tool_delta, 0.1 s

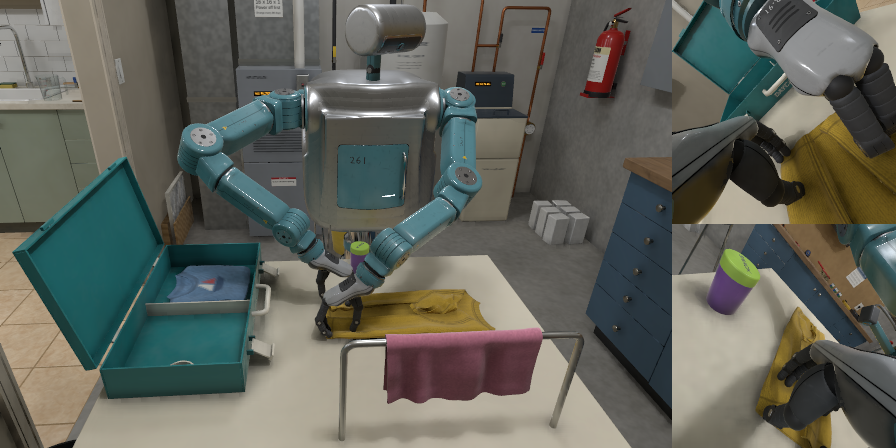R 10 658 905, 0 100 -7, 100 -1 -3, 40, tips 15 19 125, 21 74 125, 4 75 126. L 18 658 797, 1 100 -7, 99 0 17, 40, tips 15 -19 124, 21 -74 125, 4 -74 126. Base. Camera 1477, 1 45 89, 100 -1 0

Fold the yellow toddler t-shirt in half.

R500500504500500500501t500500500i500500500m500500500 L500500504500500500501t500500500m500500500 B500500500
